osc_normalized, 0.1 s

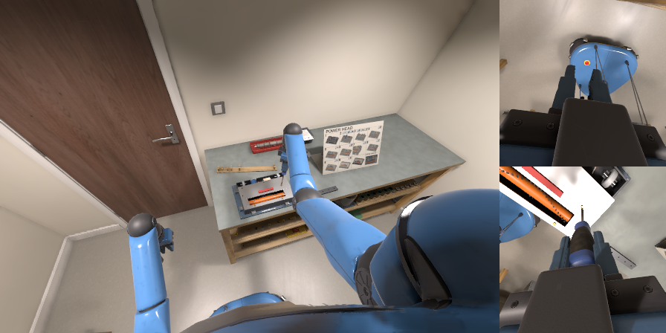R 640 -365 1065, 0 -1 -100, 77 -64 1, 30. L 415 234 1005, 0 0 -100, 0 -100 0, 22. Base. Head -16 49. Camera 105 -22 1766, 63 -18 -76, -28 -96 0

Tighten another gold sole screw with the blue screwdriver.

[0.003, 0.001, 0.006, -0.004, 0.000, 0.338, 1.00, 0.000, 0.000, 0.000, 0.000, 0.000, 0.000, 0.53, 0.000, 0.000, 0.000, 0.000, 0.000]
